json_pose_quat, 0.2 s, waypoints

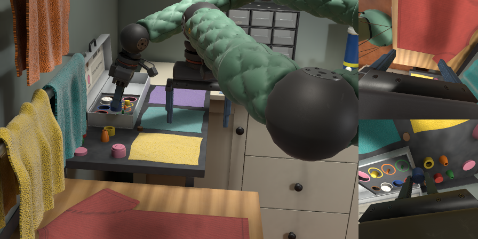R 898 -336 96, 25 0 -97, 0 100 0, 31. L 620 161 252, 0 0 -100, 100 0 0, 110. Base. Camera 562 1331 708, 8 -93 -37, -99 -10 4
{"right": {"position": [0.898, -0.336, 0.096], "rotation": [0.129, -0.002, 0.992, 0.001], "gripper": 0.031}, "left": {"position": [0.620, 0.161, 0.252], "rotation": [0.001, -0.707, -0.707, 0.002], "gripper": 0.110}, "base": [0.000, 0.000, 0.000]}

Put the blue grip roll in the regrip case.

{"right": {"position": [0.922, -0.374, 0.094], "rotation": [0.130, -0.001, 0.992, 0.001], "gripper": 0.028}, "left": {"position": [0.620, 0.160, 0.252]}}
